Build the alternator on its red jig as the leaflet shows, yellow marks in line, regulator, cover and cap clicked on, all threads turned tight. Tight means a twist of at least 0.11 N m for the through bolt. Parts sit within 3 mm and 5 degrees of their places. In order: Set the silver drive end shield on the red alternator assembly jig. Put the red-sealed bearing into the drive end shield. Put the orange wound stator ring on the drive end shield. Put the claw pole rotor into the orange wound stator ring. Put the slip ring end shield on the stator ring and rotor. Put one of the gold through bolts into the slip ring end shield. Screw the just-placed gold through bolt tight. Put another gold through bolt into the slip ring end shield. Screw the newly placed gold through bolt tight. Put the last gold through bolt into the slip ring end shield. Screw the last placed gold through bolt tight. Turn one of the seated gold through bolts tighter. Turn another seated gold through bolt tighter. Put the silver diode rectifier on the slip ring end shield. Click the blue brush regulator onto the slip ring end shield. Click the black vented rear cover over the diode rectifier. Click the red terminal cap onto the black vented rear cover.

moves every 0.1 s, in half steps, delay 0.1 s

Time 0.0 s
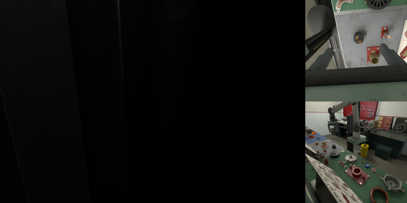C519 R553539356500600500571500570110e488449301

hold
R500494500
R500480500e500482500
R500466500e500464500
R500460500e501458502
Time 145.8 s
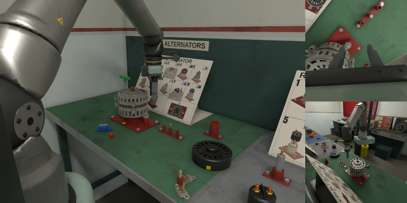C519 R505571452500600500515500401050e468467382

R574556457500486500500
R556542468500490500500
R539528479500494500500
R520514490
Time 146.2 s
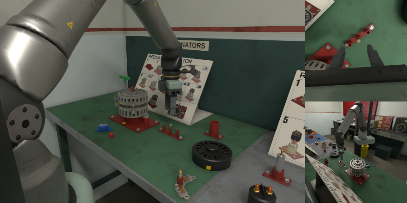C519 R519582444500600500524500403050e478470382

hold
hold
hold
hold
R499518498500500500472
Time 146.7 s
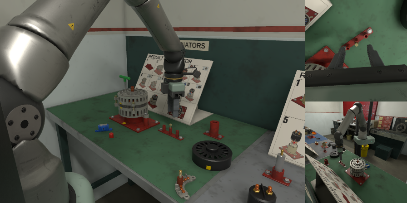C519 R521583443500600500524500403050e480471382

R499538498
R500544500500498500500
R500540500
R500534500
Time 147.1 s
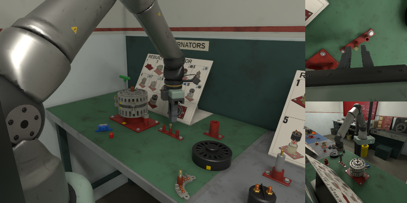C519 R521591443500600500525500403022e481474384

R500528500
R500516500
hold
hold
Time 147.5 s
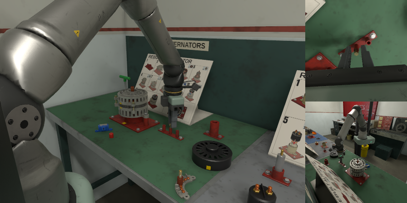C519 R521596443500600500525500403022e482478387

R499500498500500500478
hold
hold
hold
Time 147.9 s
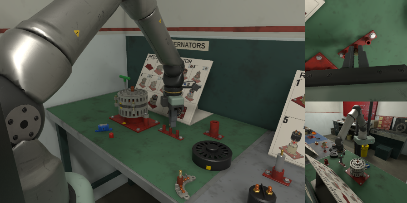C519 R521596443500600500525500403009e482477386

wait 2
R501472502
R498444505
R491430516500494500500
R481428535500488500500
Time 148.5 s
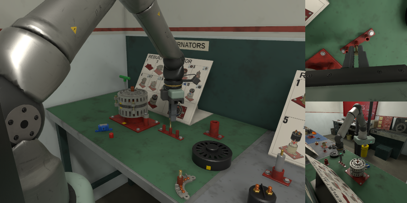C519 R520588443500600500526500403009e481474385

R469430554500484500500
R460438569500478500500
R456440581500474500500
R453438586500472500500
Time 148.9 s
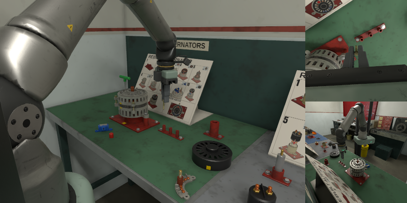C519 R513573457500600500540500408009e476472384

R450438587500472500500
R450442589500472500500
R452458589500472500500
R455478583500474500500
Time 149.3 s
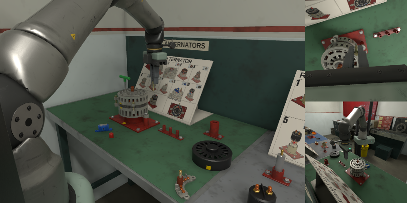C519 R502559476500600500559500419009e473480392

R461506566500478500500
R473530549502484499500
R487542528502492499500
R493544511
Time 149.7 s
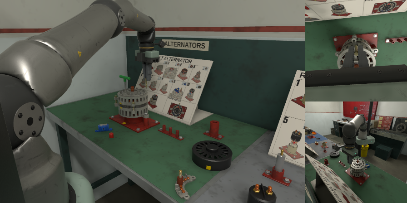C519 R495561489500600500570500429009e472499401

R499528503
hold
R500500500
hold
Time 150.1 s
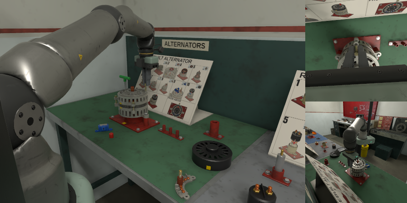C519 R494566490501600500570500429009e472502403

hold
R500504500
R500508500
R500512500
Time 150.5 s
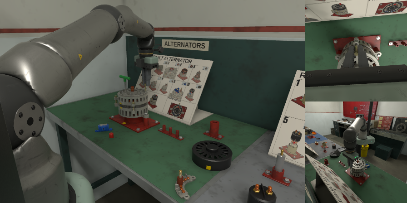C519 R494567490501600500570500429009e471502403

R500512500
R500510500501500502500
R500510500
R500510500
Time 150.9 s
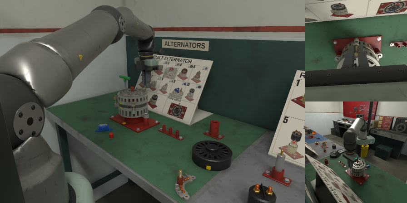C519 R494569490500600500570500429009e472502403

R498512501
R498510501
R500510500
R500510500
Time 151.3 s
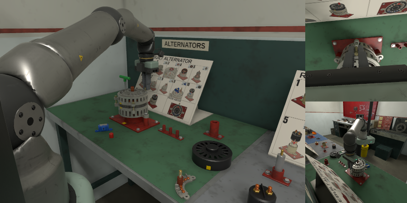C519 R494572490500600500570500429009e472503403

R500512500
R500510500
R499510498
R499510498
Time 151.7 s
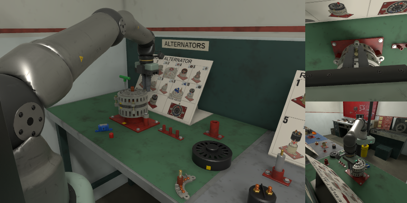C519 R494574490500600500570500429009e472504403

R498510501
R498512501
R500512500
hold
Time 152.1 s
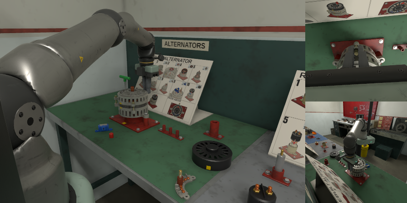C519 R494576490500600500570500429009e472504403

hold
R499502498498528501500
R501500497498558501500
R500500496500568500500
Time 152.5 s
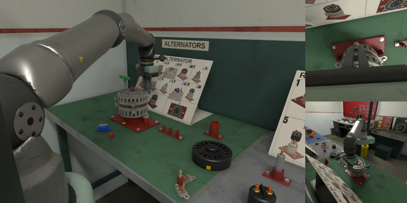C519 R495576490500600500559500419009e472505404

R500500496500558500510
R500500500500504500503
R499500503500446500500
R500500504500410500503
